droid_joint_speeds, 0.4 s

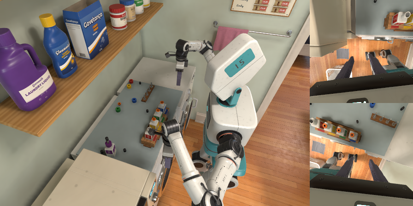R joints 126 62 -87 115 -58 113 -120, 331 -279 300, 0 0 -100, 0 -100 0, 62. L joints 123 67 -92 124 -64 105 -120, 326 279 239, 0 0 -100, 0 -100 0, 60. Torso joints 361. Base. Camera 292 762 1121, 14 -69 -71, -98 -18 -1

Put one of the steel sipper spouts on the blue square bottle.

[0.00, 0.01, 0.00, 0.00, 0.00, 0.00, 0.00, 0.52, 0.00, -0.01, 0.00, 0.00, 0.00, 0.00, 0.00, 0.53, 0.000, 0.000, 0.000, 0.215]
